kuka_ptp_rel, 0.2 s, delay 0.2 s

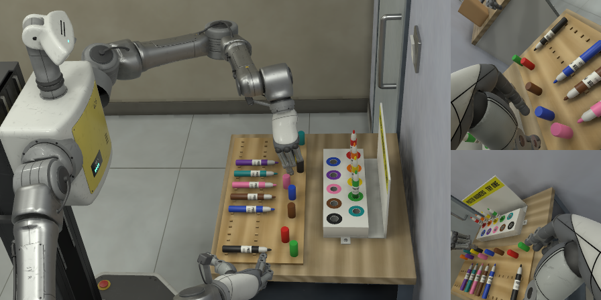R joints 11 72 -5 92 -51 68 -154, 521 -346 177, -27 91 -32, 93 16 -34, 104, tips 9 -10 133, 25 112 135, 6 113 135, -11 113 131. L joints 68 51 -58 114 83 -61 -16, 623 56 99, 20 4 -98, -6 100 3, 19, tips 15 -26 134, 16 -75 136, 7 -47 80, -10 -43 71. Torso joints 659. Base. Camera 708 -1314 1269, -14 77 -63, 99 10 -10

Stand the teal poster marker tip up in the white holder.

L: PTP_REL {A1 -0.91, A2 1.03, A3 1.88, A4 -2.03, A5 9.49, A6 -3.84, A7 -2.02}
L: GRIP(19.1)
